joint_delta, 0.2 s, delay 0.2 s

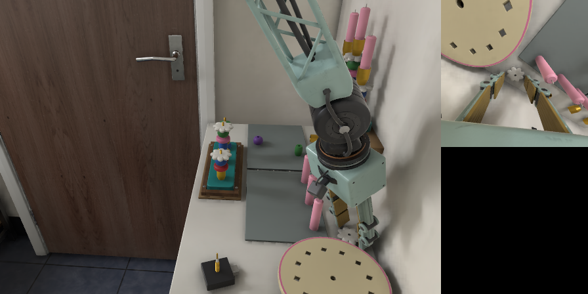R joints -17 57 90 19 14 -30, 955 318 30, 30 17 -94, -50 87 0, 61. Torso joints 158. Base. Camera 711 -254 599, -7 84 -54, 100 8 -1

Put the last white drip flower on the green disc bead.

R500500500499501501483 B500500500
